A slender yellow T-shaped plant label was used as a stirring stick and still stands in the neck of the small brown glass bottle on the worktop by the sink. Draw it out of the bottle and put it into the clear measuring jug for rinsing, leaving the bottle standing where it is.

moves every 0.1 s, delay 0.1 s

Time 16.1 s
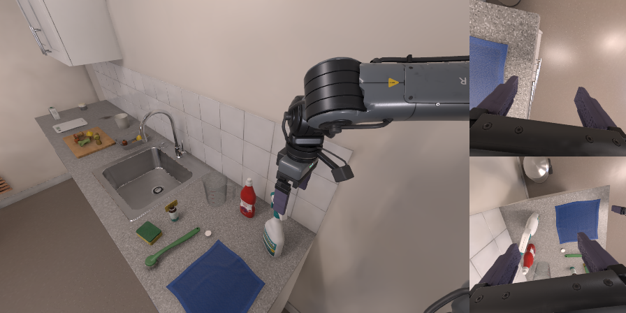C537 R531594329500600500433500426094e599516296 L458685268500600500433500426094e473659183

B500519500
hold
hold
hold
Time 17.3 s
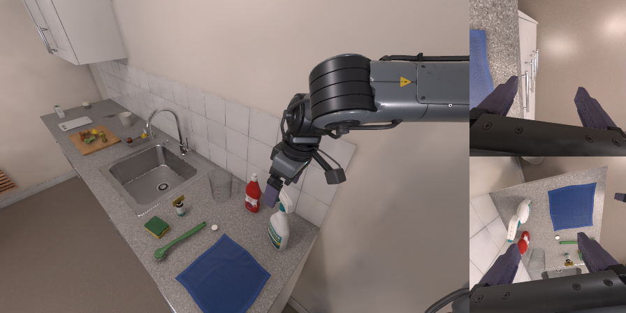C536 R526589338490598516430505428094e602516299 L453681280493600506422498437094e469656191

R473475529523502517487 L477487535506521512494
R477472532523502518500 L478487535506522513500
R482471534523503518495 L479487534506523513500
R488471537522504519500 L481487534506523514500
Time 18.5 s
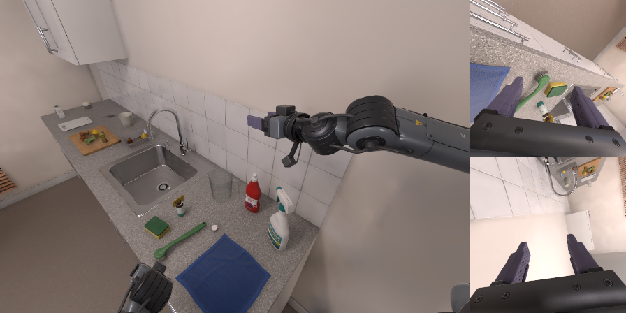C536 R518564387452521585412490453057e624552305 L431665323462577551422444528079e439639207

R510524540502511520495 L495492523501522518496
R505533537499512519500 L495493522500522518500
R499539534497512518496 L496493520499521518500
R492544529494512516500 L498494518499520519500
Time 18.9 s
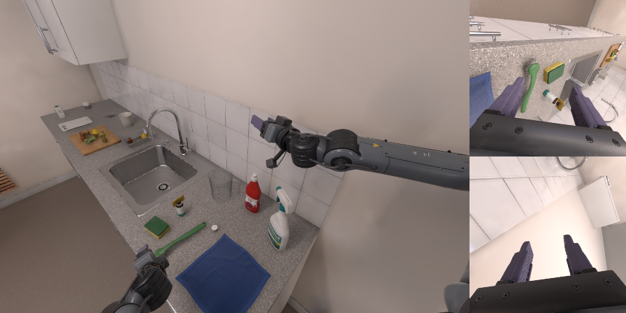C536 R521578405465506593413461470048e620564313 L429662334462565566459424551075e426625212

R487547525491512515496 L498496516499519519496
R480546519490511514500 L499496514499518517500
R475546514488510511496 L499497513498517517500
R470545510486509509500 L499498512498516517500
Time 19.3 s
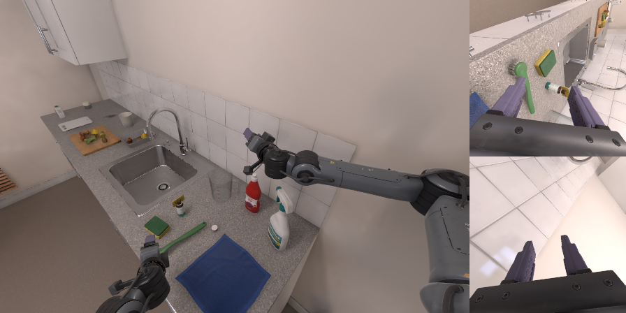C536 R514596414477513597419442489040e611579322 L429660340464557574492419558071e421617214

R466543506486509509497 L500498511499515516496
R463542500485508507500 L500498509499514515500
R460539496484507506497 L499498508498513515500
R458535493483506505500 L500499507498513515500
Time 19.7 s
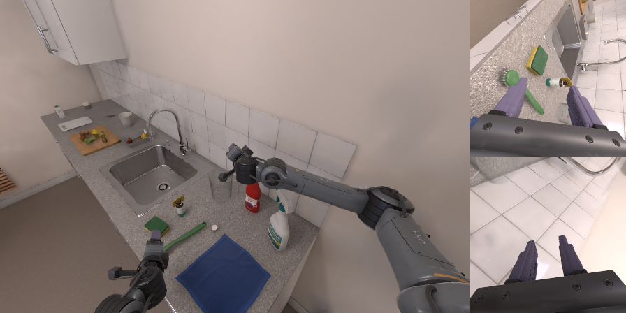C536 R499615416487533594427433513034e592600329 L428659344468550581526423558067e419609217

R457532490482505504500 L501499507498513515500
R456530485482505502500 L500499506498512515500
R454528481481504501500 L499499506499511515500
R453524478481502501500 L499499505499511515500
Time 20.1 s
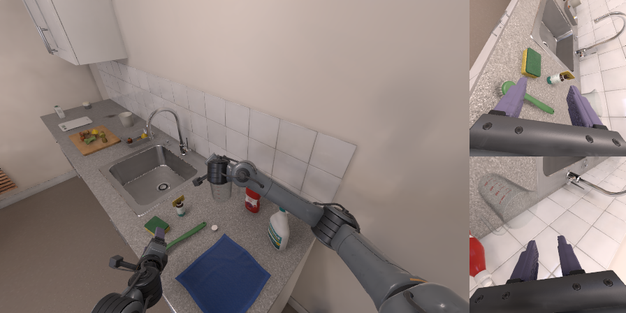C536 R479629411492556582433436537034e565617328 L428659347473545585554434552067e418603219

R454521475481501500500 L499499504498511515500
R454516471481501499500 L499499503498511515500
R454513468481500498500 L499499503498511515500
R455510465480498498500e444483484 L499499503498510515500
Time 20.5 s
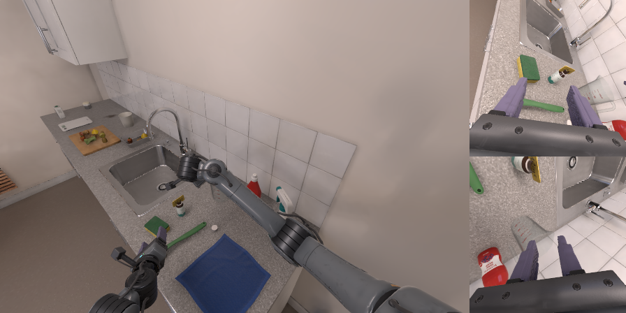C536 R459638400494578562434450556034e537621321 L428658349477541588576450542067e418598221

R458506463480497497500 L499499502498510515500
R461501461480496496500 L499498502498510515500
R462499457480495496500 L498497501498510516500
R465495455480493496500 L498497500498510516500
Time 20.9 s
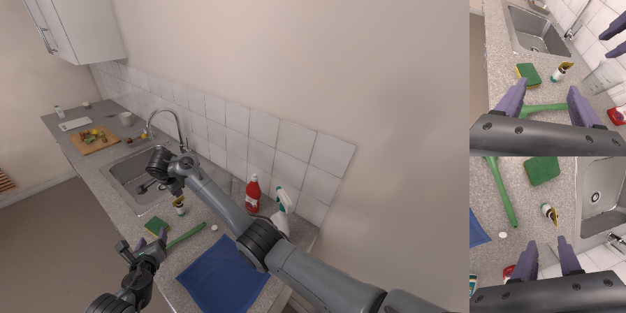C536 R440640383495594535428472564034e514612314 L427658350482539590591471530067e418594223

R470492454480491495500 L499497499497510516500
R477490459484491495500 L499497499498508514500
R483490467488493496500e484469494 L499497500499506511500
R490493478491495498500e490475498 L500498499499504507500
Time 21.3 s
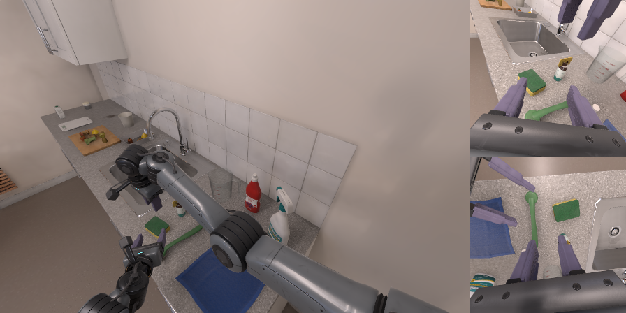C536 R427637364499600508419494559034e500597309 L426656350485537592598494518067e418588224

R495494486494497499500 L500498500499503504500
R498497494497498499500 L500499500499502502500
R499500498
L500500500
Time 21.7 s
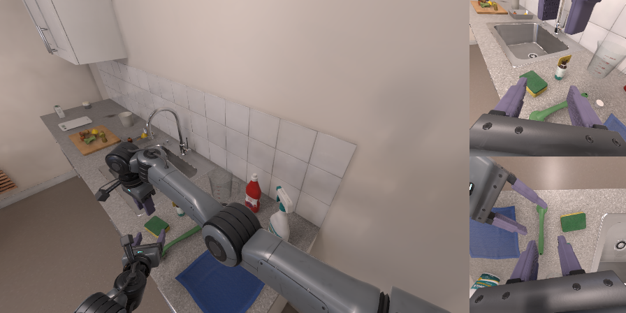C536 R425634359501600501417500555034e496589308 L426655350487538592599500514067e417586225

hold
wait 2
R500500501
hold
R500500501
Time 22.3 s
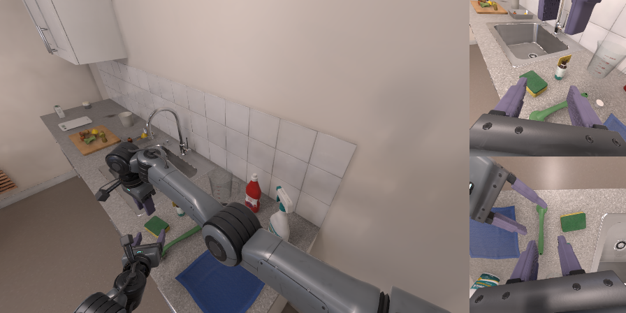C536 R425634359501600500417500555034e496589308 L426655350487538592599500514067e417586225

hold
hold
B501499499
B508496495
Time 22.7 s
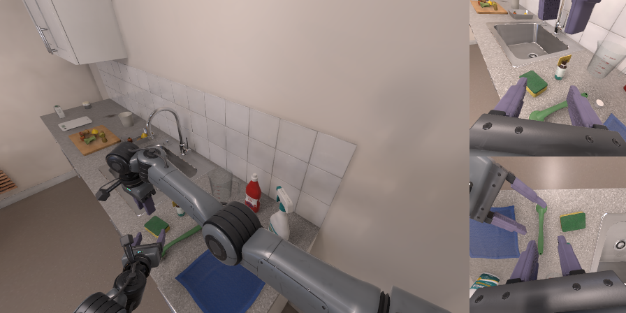C536 R425634359501600501417500555034e497589308 L426655350487538592599500514067e417586225

B521491488
B534484481
B544479475
B548477472
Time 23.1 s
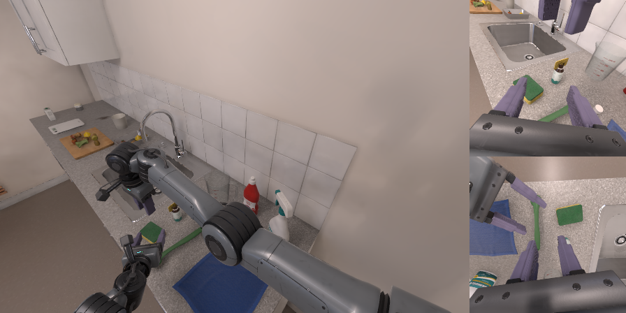C537 R427635358501600501416500554034e499589309 L428656349486538591599500516067e421586224

B546478473
B539482477
B526487484
B510493492
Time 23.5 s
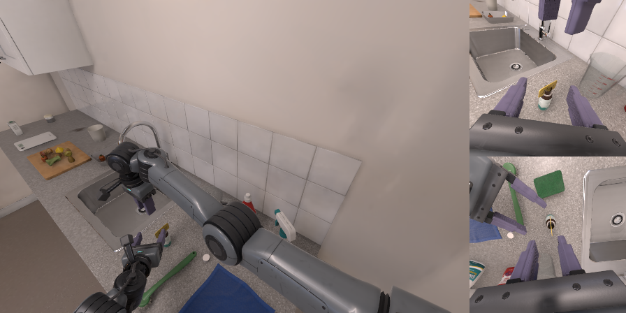C537 R428638359501600501416500555034e500592309 L429659350487538592599500515067e421590226

hold
hold
hold
hold
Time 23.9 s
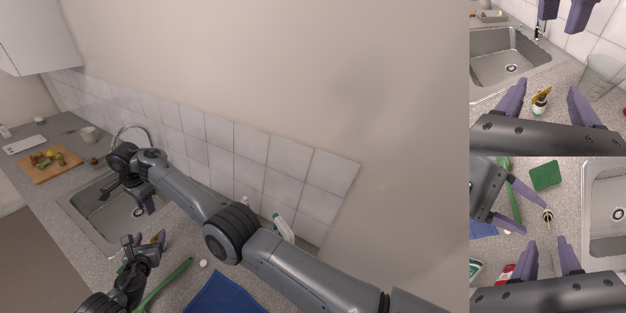C536 R426633355501600500415500553034e499587306 L428654346485538591599500517067e422584221

hold
hold
hold
hold
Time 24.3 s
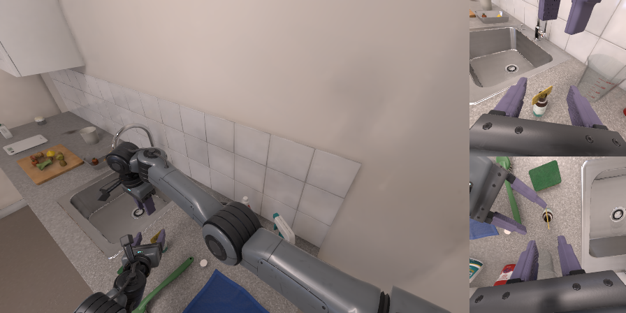C537 R426639356501600501416500554034e498593306 L427660346485538591599500516067e420590221

R500503500 L500503500
R500509500e500509500 L500509500e500509500
R500517500e500517500 L500516500e500517500
R501523499e500521500 L500523499e500522500
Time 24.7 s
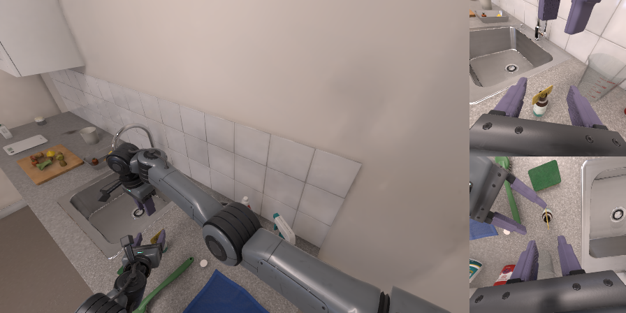C536 R426636356501600501415500553034e499591306 L428656346485538591599500517067e422588221

R500523500e500521500 L500523500e501522501
R500524501e500522500 L500524500e501523501
R500521500e500521500 L500521500e500521500
R500520500e500520500 L500521500e500521500
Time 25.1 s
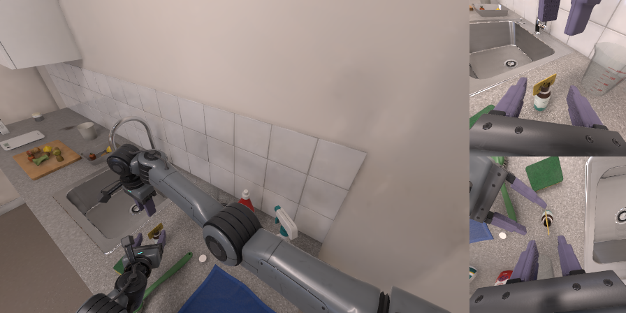C537 R429643360501600501416500554034e501597310 L431664350486538591599500516067e424595226

R499519500e500520500 L500520500e500520500
R500520500e500521500 L500521500e500520500
R500519500e500521500 L500520500e499520500
R500516500e500519500 L500515500e498517499
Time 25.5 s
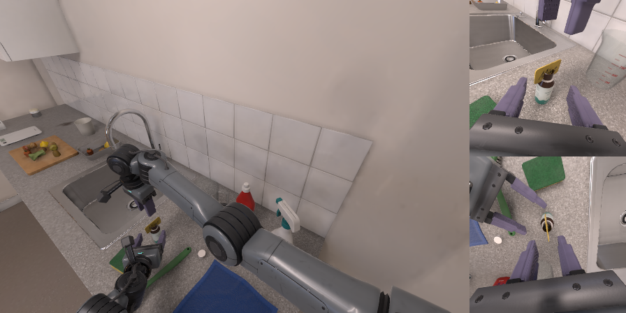C536 R425640358501600501416500554034e498594308 L427661348485538591599500516067e420592224

R500508500e499512500 L500508500e498510498
hold
hold
L500500500
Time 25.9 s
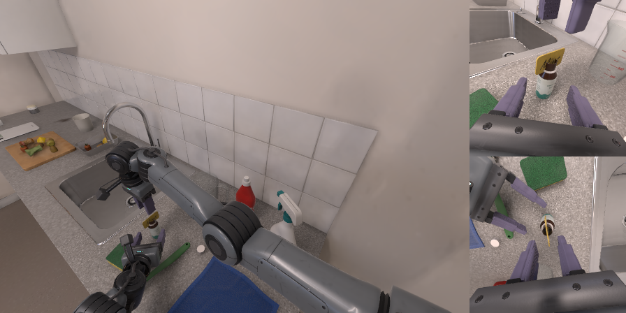C538 R428638360501600501416500555034e500593310 L430659350486538592599500515067e422590225

hold
hold
R499504499 L499501504
R499510498500501500495 L497502511500500500495
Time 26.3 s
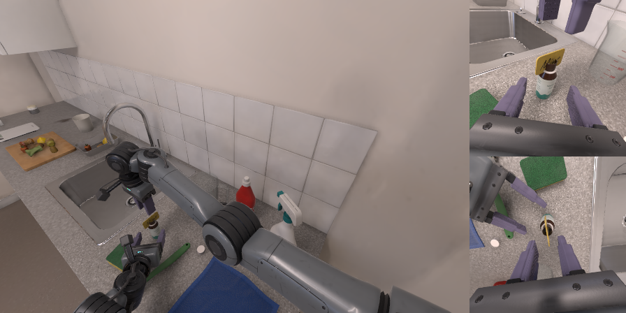C538 R428639360501600501416500555034e500593310 L430660350486538592599500515067e422590225

R500518497 L496505517
R500522497500500500490 L496508520500500500491
R499522498 L497508519
R499518500 L498506516
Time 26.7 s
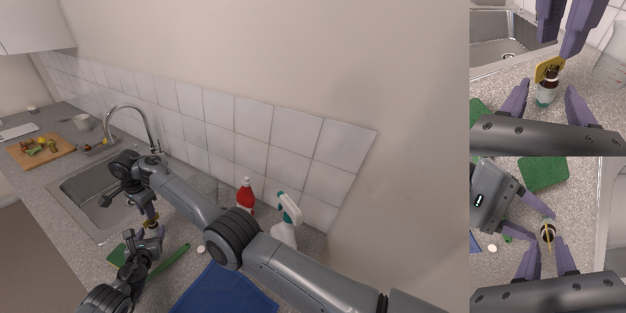C537 R428646359501600500417500555024e501597309 L428662357486538592599500515058e427595229

R500511500 L498504511
R500505500
hold
R500500500500500501476 L500500499500500500460
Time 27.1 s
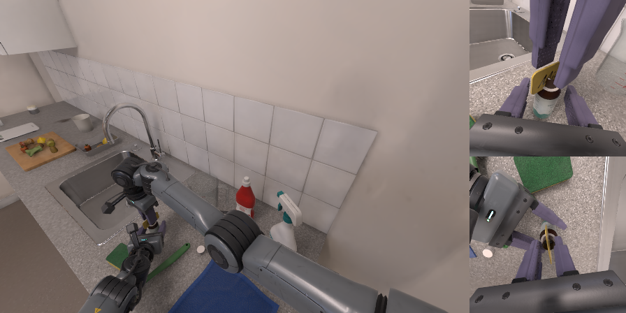C537 R428651359501600500417500555024e501599309 L428664362486538592599500515058e433599233

L500500500500500500460
L500500500500500500460
hold
L500500500500500500460
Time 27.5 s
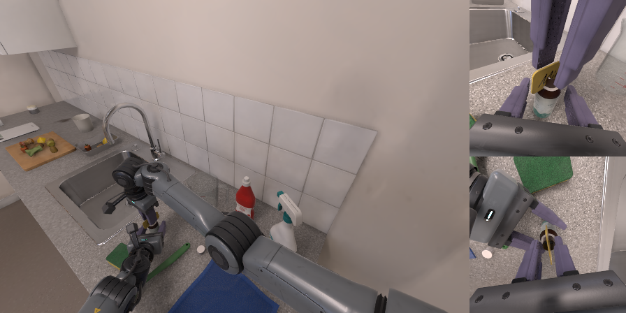C538 R428651359500600500417500555022e501600309 L428664362486538592599500515054e433598233

L500500500500500500460
hold
hold
hold
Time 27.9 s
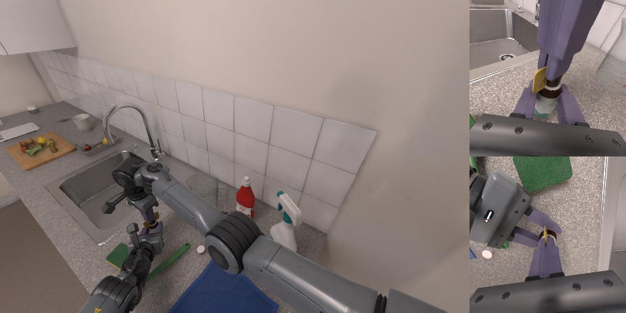C538 R428651359500600501417500555001e501600309 L428664362486538591599500515035e433598233

hold
R500499500 L499501500
R500498500 L499503500
R500496500 L500505500
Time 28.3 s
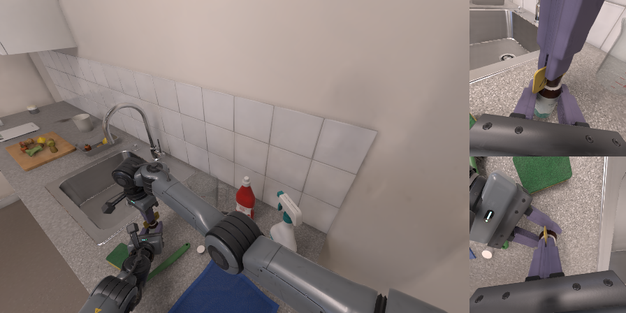C538 R428651359500600501417500555001e501600309 L428664362486538592599500515035e433598233

R500494500 L500507500
R500493500 L500508500
R500491500 L500510500499500499500
R500490500499500500500
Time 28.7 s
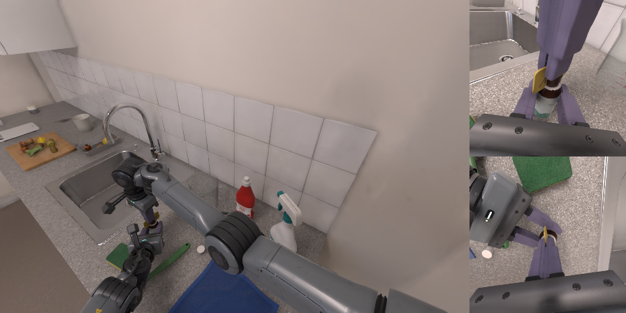C538 R428651359500600501417500555001e501600309 L428664362486536592599501515035e433599233

L499511499
hold
hold
R499489499
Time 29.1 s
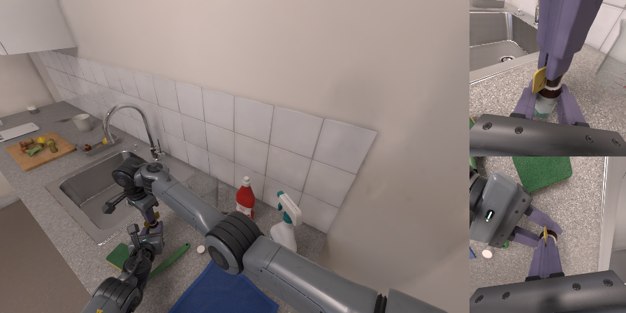C537 R428651359500600501417500556001e501600309 L428664362486536592599501515035e433599233

hold
hold
hold
hold
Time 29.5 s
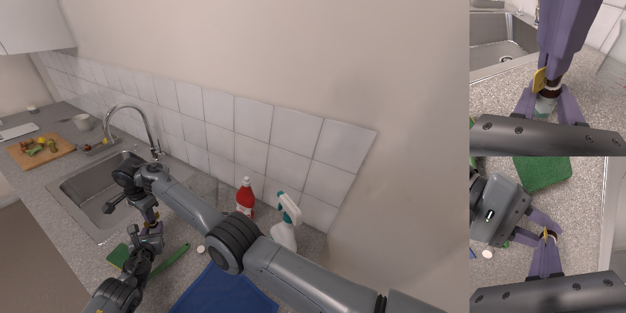C538 R428651359500600501417500556001e501600309 L428664362486535592599501515035e433600233

hold
hold
hold
hold
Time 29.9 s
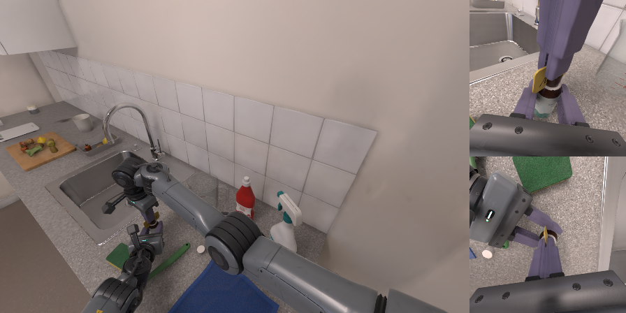C538 R428651359500600501417500556001e501600309 L428664362486535592599501515035e433600233

hold
hold
hold
hold
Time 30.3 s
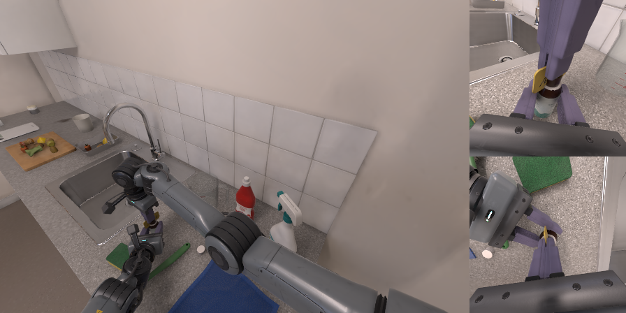C538 R428651359500600501417500556001e501600309 L428664362486535592599501515035e433600233

hold
hold
hold
hold
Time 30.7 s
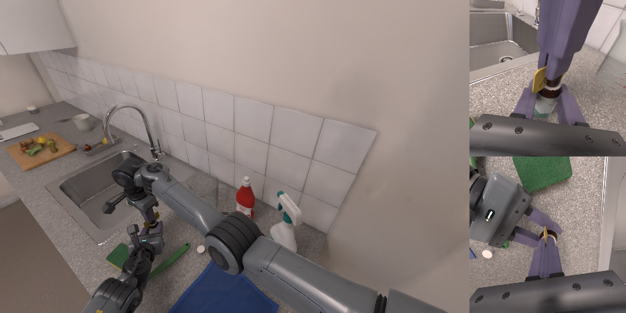C538 R428651359500600501417500556001e501600309 L428664362486535592599501515035e433600233

R499488500 L499512499
hold
hold
hold
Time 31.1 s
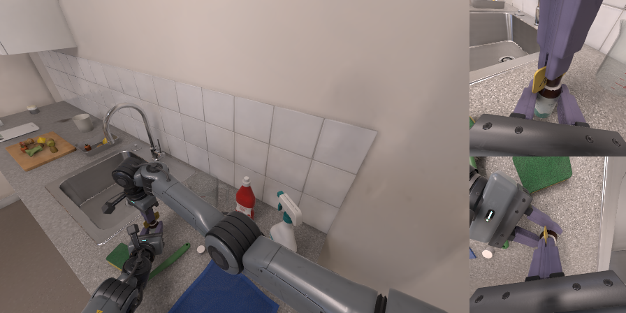C538 R428651359500600501417500556001e501600309 L428664362486535592599501515035e433600233

hold
hold
hold
hold
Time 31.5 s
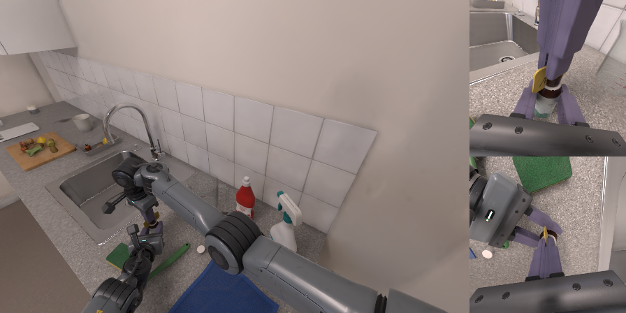C538 R428651359500600501417500556001e501600309 L428664362486535592599500515035e433600233

hold
hold
hold
hold
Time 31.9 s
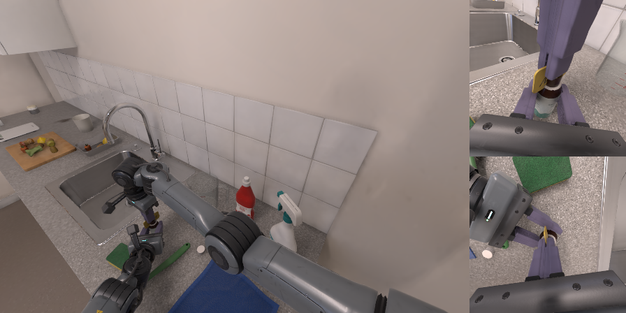C538 R428651359500600501417500556001e501600309 L428664362486535593599500515035e433600233

L499513499
hold
hold
hold
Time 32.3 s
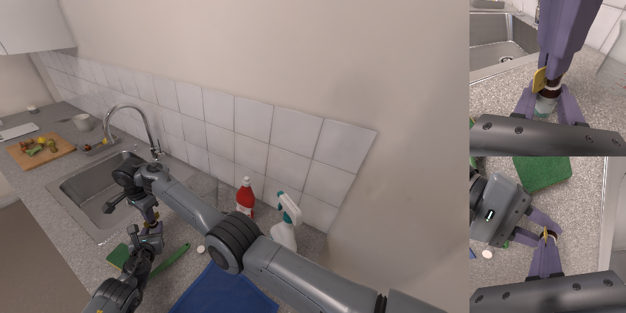C537 R428651359500600501417500556001e501600309 L428664362486535593599500515035e433600233

hold
hold
R500487500
hold
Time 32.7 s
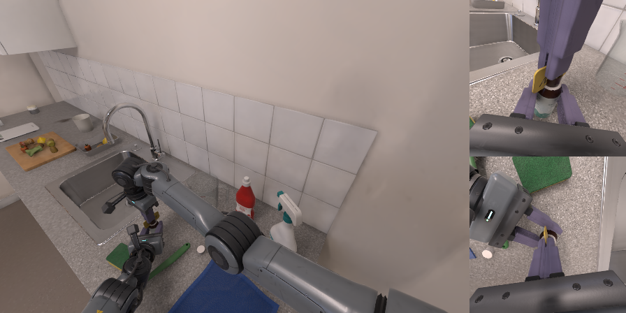C537 R428651359500600501417500556001e501600309 L428664362486535593599500515035e433600233

hold
hold
hold
hold
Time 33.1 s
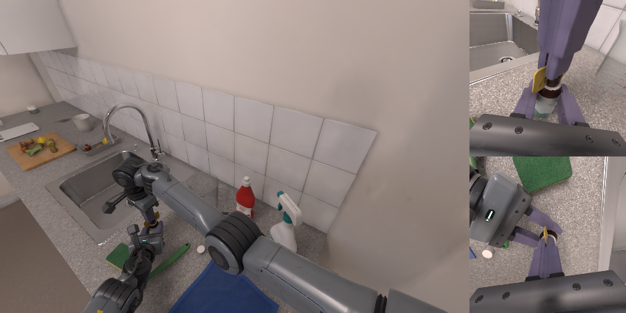C538 R428651359500600501417500556001e501600309 L428664362486535593599500515035e433600233

hold
hold
hold
hold
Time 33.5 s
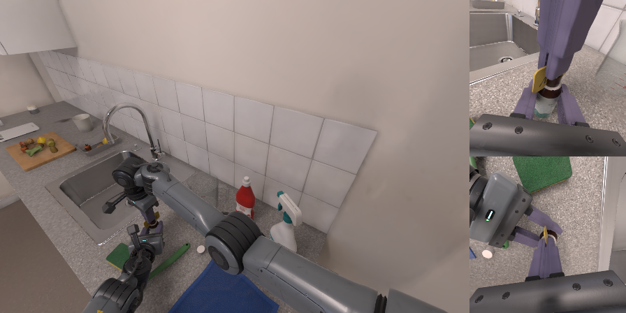C538 R428651359500600501417500556001e501600309 L428664362486535593599500515035e433600233

hold
hold
hold
hold
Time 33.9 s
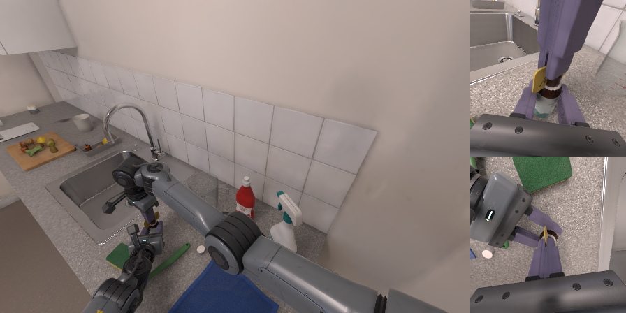C538 R428651359500600501417500556001e501600309 L428664362486535593599500515035e433600233

hold
hold
R499486500
hold
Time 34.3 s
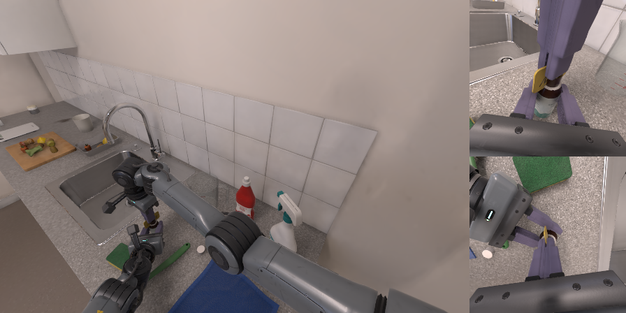C538 R428651359500600501417500556001e501600309 L428664362486535593599500515035e433600233

L499514498
hold
hold
R499486500
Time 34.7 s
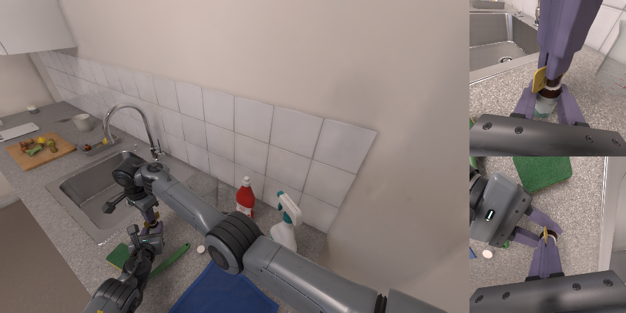C538 R428651359500600501417500556001e501600309 L428664362486535593599500515035e433600233

hold
hold
hold
hold
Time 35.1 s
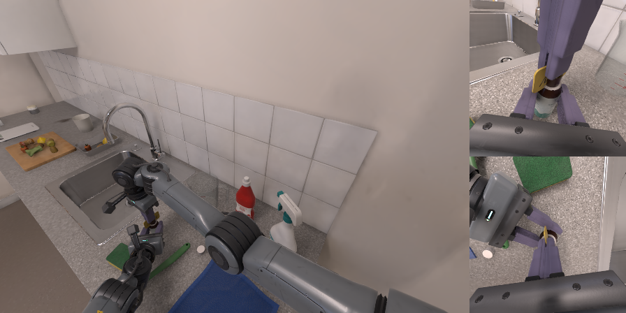C538 R428651359500600501417500556001e501600309 L428664362486535593599500515035e433600233

hold
hold
L499514499
hold
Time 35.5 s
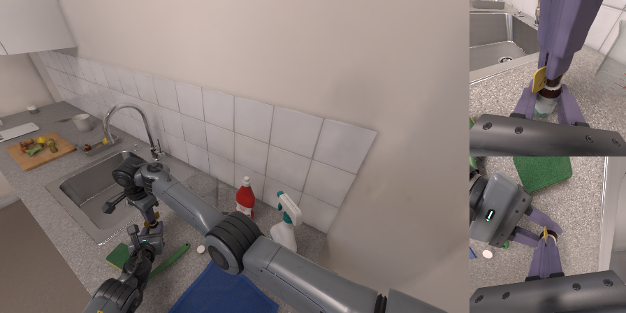C538 R428651359500600501417500556001e501600309 L428664362486535593599500515035e433600233

hold
hold
hold
hold
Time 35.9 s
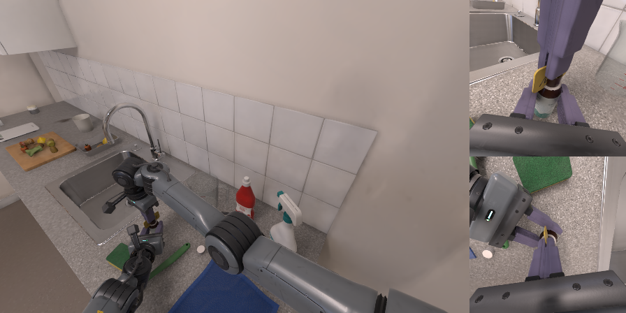C538 R428651359500600501417500556001e501600309 L428664362486535593599500515035e433600233

R499485500
L499515498
hold
hold
